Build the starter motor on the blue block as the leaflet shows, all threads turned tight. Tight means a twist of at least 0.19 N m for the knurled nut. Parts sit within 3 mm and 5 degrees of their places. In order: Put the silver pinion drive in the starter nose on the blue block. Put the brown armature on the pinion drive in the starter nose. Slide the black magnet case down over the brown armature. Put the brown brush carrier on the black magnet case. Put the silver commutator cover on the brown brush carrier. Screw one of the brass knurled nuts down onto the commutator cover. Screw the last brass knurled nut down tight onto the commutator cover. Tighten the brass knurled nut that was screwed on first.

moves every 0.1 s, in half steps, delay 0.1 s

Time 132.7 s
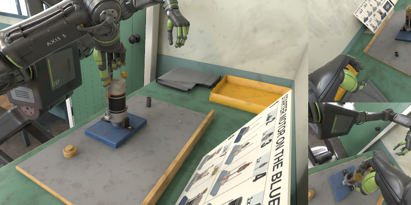C529 R468558388500600500493500600027t515526624i524568626m506568625r490540566l479539559e410542344 L524548484501600500444500583032t515477625i524430625m506429625r490460566l478461559e460523554

hold
R496498499500502500500t500504501i500494500m500496501
R498496500500506498500
R498496500500510498500t500504500i500494500m500501500
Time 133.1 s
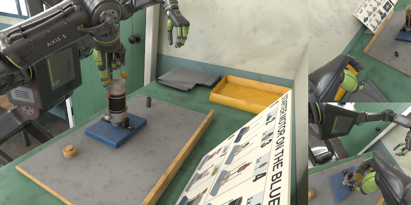C529 R468558388500600500493500600023t515528625i524565626m506567626r490540566l479539559e410543344 L524548484501600500444500583032t515477625i524430625m506429625r490460566l478461559e460523554

R498498500500518500500t500501499i500498499m500498499
R498498500500548500500t500505498i499496498m500496498r500500499
R496498499500580500500t501511497i499493498m500492498r500500497l500500498e436498476
R496498499500594500500t501515496i498491497m499492497
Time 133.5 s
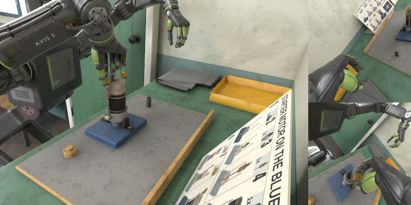C529 R468558388500600500520500598019t515531624i524564625m506565625r490540565l479539559e406543342 L524548484500600500444500583032t515477625i524430625m506429625r490460566l478461559e460523554

R496498499500596498500t502515496i498490497m499491497r500500497l501500497
R498498500502596499500r500500497
R498498500502598499500t502513496r500500497l501501497e455484497
R498498500500598500500r500500497
